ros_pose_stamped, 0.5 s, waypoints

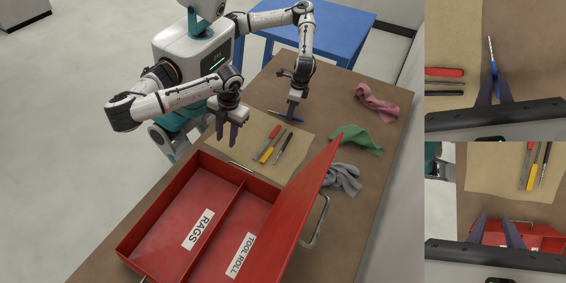R 363 -247 148, 0 0 -100, 100 2 0, 40. L 449 133 14, 0 0 -100, -22 97 0, 14. Base. Camera 704 -803 904, -38 53 -76, 81 59 1
right_pose: {position: {x: 0.3630, y: -0.2467, z: 0.1480}, orientation: {x: 0.700, y: 0.714, z: 0.000, w: 0.000}}
right_gripper: {position: 0.0401}
left_pose: {position: {x: 0.4490, y: 0.1327, z: 0.0140}, orientation: {x: 0.112, y: -0.994, z: 0.000, w: 0.000}}
left_gripper: {position: 0.0144}
base: {forward: 0.0000, left: 0.0000, turn_left: 0.000}

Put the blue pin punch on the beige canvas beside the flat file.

right_pose: {position: {x: 0.3633, y: -0.2467, z: 0.1483}, orientation: {x: 0.700, y: 0.714, z: 0.000, w: 0.000}}
left_pose: {position: {x: 0.4482, y: 0.1319, z: 0.0340}, orientation: {x: 0.082, y: -0.997, z: 0.000, w: 0.000}}
left_gripper: {position: 0.0000}
base: {forward: -0.0001, left: 0.0000, turn_left: 0.000}
